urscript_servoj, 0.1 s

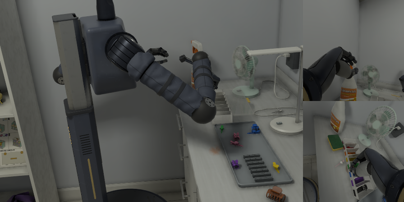R joints 46 28 -60 115 42 -77 38, 459 1 105, -12 10 -99, 82 57 -4, 0, tips 15 40 124, 16 55 126, 7 45 65, -10 42 58, -22 41 52. L joints -50 20 8 137 24 27 27, 354 242 231, 89 -43 -13, -32 -40 -86, 15, tips 15 -32 124, 21 -62 125, 4 -62 125, -13 -62 121, -28 -64 109. Torso joints 660. Base. Camera -164 -1438 753, 23 89 -39, 96 -28 -8
servoj([0.7947, 0.4836, -1.0446, 2.0101, 0.7249, -1.3441, 0.6706]) # right
rq_move(255) # right
set_thumb([0.015, 0.040, 0.124]) # right
set_index([0.016, 0.055, 0.126]) # right
set_middle([0.007, 0.045, 0.065]) # right
set_ring([-0.010, 0.042, 0.058]) # right
set_little([-0.022, 0.041, 0.052]) # right
servoj([-0.8723, 0.3451, 0.1372, 2.3944, 0.4264, 0.4747, 0.4673]) # left
rq_move(216) # left
set_thumb([0.015, -0.032, 0.124]) # left
set_index([0.021, -0.062, 0.125]) # left
set_middle([0.004, -0.062, 0.125]) # left
set_ring([-0.013, -0.062, 0.121]) # left
set_little([-0.028, -0.064, 0.109]) # left
set_torso([0.660])
set_base([0.000, 0.000, 0.0000])

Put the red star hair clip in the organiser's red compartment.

servoj([0.8324, 0.4112, -1.0432, 1.8819, 0.8612, -1.2582, 0.5110]) # right
set_thumb([0.017, 0.046, 0.122]) # right
set_index([0.017, 0.049, 0.123]) # right
set_middle([0.007, 0.045, 0.064]) # right
set_ring([-0.011, 0.042, 0.058]) # right
set_little([-0.021, 0.041, 0.052]) # right
set_base([0.000, 0.000, -0.0003])
